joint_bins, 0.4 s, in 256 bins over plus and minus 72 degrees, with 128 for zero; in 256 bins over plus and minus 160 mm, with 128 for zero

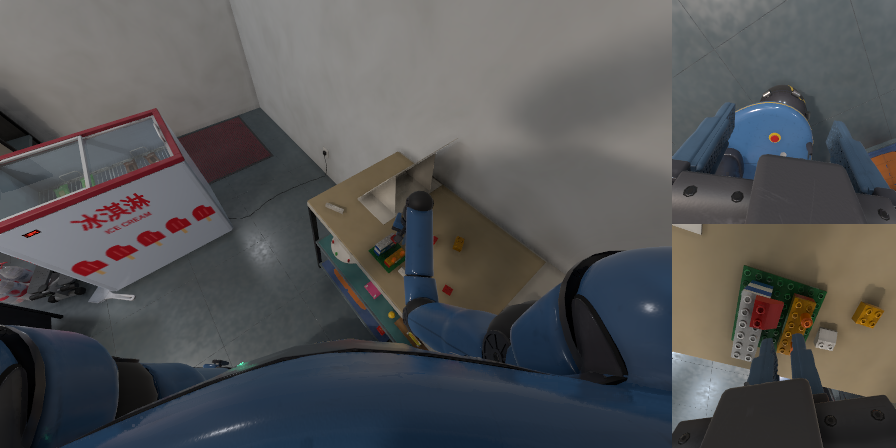R joints 12 11 98 0 -108 20, 490 -303 978, 1 1 -100, -54 -84 -1, 18. L joints 80 0 47 0 -47 0, 121 452 652, 0 0 -100, 98 -18 0, 94. Torso joints 819. Base. Camera 100 -8 1732, 54 -6 -84, -11 -99 0

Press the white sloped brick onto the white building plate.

132 116 137 127 130 73 48 128 128 128 128 128 128 255 128 128 128 128
